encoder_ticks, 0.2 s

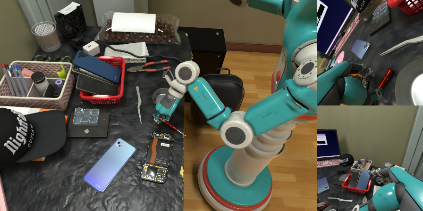R joints 77 34 -19 93 -100 85 -128, 422 -95 306, -5 79 -61, 99 10 5, 63, tips 10 -8 81, 14 69 82, 3 70 83, -8 70 80, -19 69 68. L joints 37 17 -25 102 -11 -114 72, 389 179 28, 0 0 -100, -50 -86 0, 19, tips 10 -17 82, 15 -45 83, 4 -45 82, -7 -27 44, -14 -26 40. Torso joints 261. Camera 300 585 632, 15 -59 -80, -96 -27 2
2924,2439,1828,3103,906,3010,593,63,10,-8,81,14,69,82,3,70,83,-8,70,80,-19,69,68,2464,2239,1760,3211,1919,746,2871,19,10,-17,82,15,-45,83,4,-45,82,-7,-27,44,-14,-26,40,261

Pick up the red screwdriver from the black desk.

2924,2439,1828,3103,906,3010,593,63,10,-8,81,14,69,82,3,70,83,-8,70,80,-19,69,68,2461,2239,1761,3213,1920,750,2871,19,10,-16,82,15,-45,83,4,-46,82,-7,-27,44,-14,-26,40,261
